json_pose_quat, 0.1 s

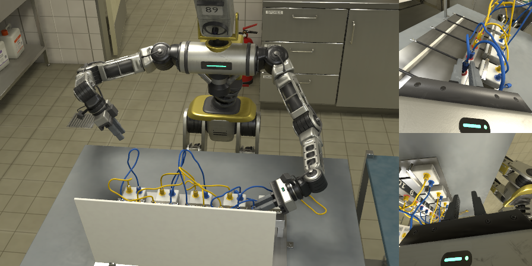R 379 -320 201, -9 47 -88, -98 -18 1, 28. L 621 184 114, 24 -87 -42, -96 -27 1, 15. Base. Camera 1820 221 1240, -81 -14 -57, -15 99 -4
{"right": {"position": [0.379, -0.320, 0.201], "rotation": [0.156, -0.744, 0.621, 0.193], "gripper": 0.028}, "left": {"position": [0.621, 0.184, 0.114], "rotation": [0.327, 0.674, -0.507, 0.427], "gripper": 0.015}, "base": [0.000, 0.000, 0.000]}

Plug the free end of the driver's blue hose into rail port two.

{"left": {"position": [0.621, 0.184, 0.109], "gripper": 0.000}}
